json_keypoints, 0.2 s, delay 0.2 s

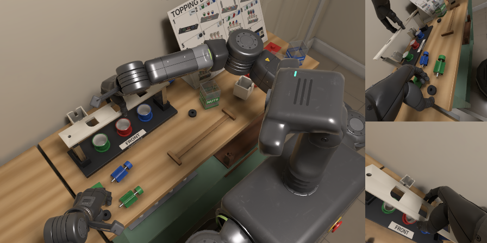R 556 118 151, -1 2 -100, 100 2 0, 52, tips 15 11 125, 24 78 125, 6 78 125, -10 42 56, -22 42 51. L 347 325 40, 0 0 -100, -73 69 0, 44, tips 15 -17 124, 24 -76 126, 6 -76 125, -10 -40 66, -21 -39 60. Base. Camera -15 331 905, 43 -36 -83, -65 -76 -1
{"right": {"points": [557.0, 115.6, 271.3, 520.5, 117.4, 151.5, 592.3, 118.8, 151.2], "thumb": [14.6, 11.0, 124.6], "index": [23.8, 77.6, 125.2], "middle": [5.9, 77.8, 125.4], "ring": [-9.8, 42.0, 56.2], "little": [-21.7, 42.2, 51.0]}, "left": {"points": [348.0, 325.2, 159.7, 324.3, 347.0, 39.8, 370.7, 303.1, 39.6], "thumb": [14.7, -17.3, 124.2], "index": [23.8, -76.3, 125.5], "middle": [6.0, -76.0, 125.2], "ring": [-9.8, -39.9, 66.0], "little": [-21.0, -39.0, 59.7]}, "base": [0.0, 0.0, 0.000]}

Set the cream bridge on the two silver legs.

{"right": {"points": [556.9, 115.6, 271.1, 527.7, 117.4, 151.3, 584.7, 118.6, 151.0], "thumb": [17.3, 48.7, 115.4], "index": [21.8, 58.6, 121.5], "middle": [5.4, 59.1, 120.0], "ring": [-10.1, 41.8, 56.5], "little": [-21.2, 41.8, 51.2]}, "left": {"points": [347.8, 325.1, 134.8, 328.0, 343.1, 14.9, 366.4, 306.9, 14.7], "thumb": [14.7, -22.3, 124.2], "index": [23.8, -69.0, 125.6], "middle": [6.0, -69.8, 125.2], "ring": [-9.9, -40.0, 65.7], "little": [-20.8, -38.9, 59.6]}, "base": [0.0, -0.1, 0.000]}
